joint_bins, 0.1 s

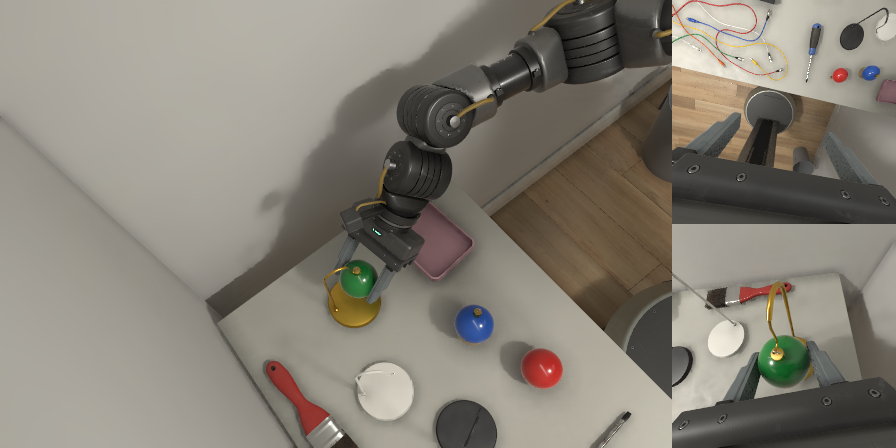R joints 25 51 -15 72 -49 -20 55, 621 -538 92, 66 12 -74, 17 -98 0, 59. L joints 148 -12 -122 107 -29 42 -144, 383 -59 414, 0 0 -100, 0 -100 0, 110. Torso joints 824. Camera 740 -261 937, -16 -40 -90, -80 59 -12

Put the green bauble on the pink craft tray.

123 130 130 134 128 127 132 131 128 128 128 128 128 128 128 255 128
